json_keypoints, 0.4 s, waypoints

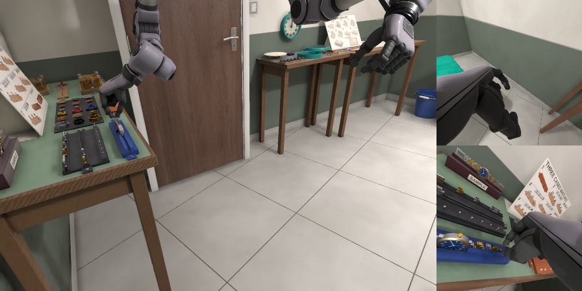R 192 -452 914, -16 -15 -98, -25 -95 19, 0, tips 14 39 124, 21 55 125, 5 43 72, -11 40 64, -27 37 58. L 608 107 1056, -28 -57 -77, -93 35 7, 32, tips 15 -14 109, 24 -79 111, 5 -43 74, -11 -40 66, -27 -38 59. Base. Camera 1064 -370 1197, -85 26 -47, 32 94 -6
{"right": {"points": [211.8, -434.0, 1031.4, 195.0, -442.5, 912.5, 189.9, -461.5, 916.2], "thumb": [14.3, 38.9, 124.0], "index": [21.1, 55.1, 125.1], "middle": [5.0, 43.5, 72.2], "ring": [-11.3, 40.0, 63.8], "little": [-27.1, 37.5, 57.7]}, "left": {"points": [640.9, 175.1, 1148.9, 583.3, 115.8, 1058.1, 631.8, 97.4, 1054.3], "thumb": [15.2, -13.9, 109.4], "index": [23.8, -78.6, 110.6], "middle": [5.0, -43.3, 74.2], "ring": [-11.3, -39.8, 65.9], "little": [-27.1, -38.0, 59.2]}, "base": [0.0, 0.0, 0.000]}

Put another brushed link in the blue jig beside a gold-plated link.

{"right": {"points": [207.1, -428.3, 1023.2, 194.3, -443.5, 904.4, 189.4, -462.4, 909.0], "thumb": [15.6, 39.6, 123.8], "index": [21.0, 54.3, 125.1], "middle": [5.0, 43.5, 72.6], "ring": [-11.3, 40.1, 63.7], "little": [-27.0, 37.5, 57.6]}, "left": {"points": [641.0, 175.1, 1148.8, 583.4, 115.7, 1058.1, 631.6, 97.3, 1054.3], "thumb": [15.3, -13.8, 109.4], "index": [23.4, -78.8, 110.4], "middle": [5.0, -43.3, 74.3], "ring": [-11.5, -40.0, 65.0], "little": [-27.2, -37.9, 59.3]}, "base": [0.0, -0.1, 0.000]}
